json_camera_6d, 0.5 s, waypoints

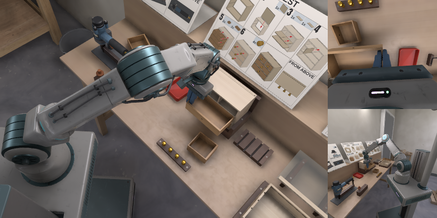R 100 -33 1071, -15 60 79, -69 -63 34, 3. Base. Camera 1030, 4 -51 -86
{"arm": {"position": [0.100, -0.033, 1.071], "rotation": [-0.703, 0.492, -0.514, -0.695, -0.631, 0.345], "gripper": 0.003}, "base": [0.000, 0.000, 0.000]}

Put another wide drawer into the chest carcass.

{"arm": {"position": [0.114, -0.044, 1.079], "rotation": [-0.703, 0.493, -0.513, -0.695, -0.630, 0.346], "gripper": 0.000}, "base": [0.000, 0.000, 0.000]}
